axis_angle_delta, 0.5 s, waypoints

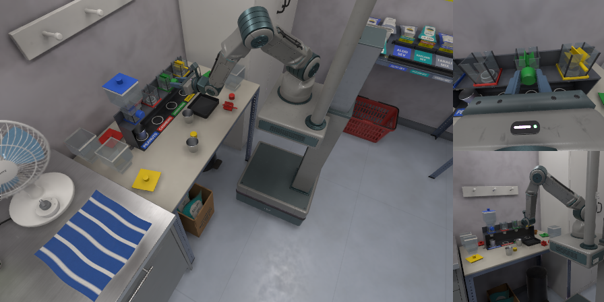R 588 218 179, 96 -4 -26, -4 -100 0, 33. Base. Camera -49 995 940, 26 -54 -80, -90 -43 0

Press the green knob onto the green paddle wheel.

position: 1.9 -0.1 0.0; gripper: 2.5
base: 0.0 0.0 0.1
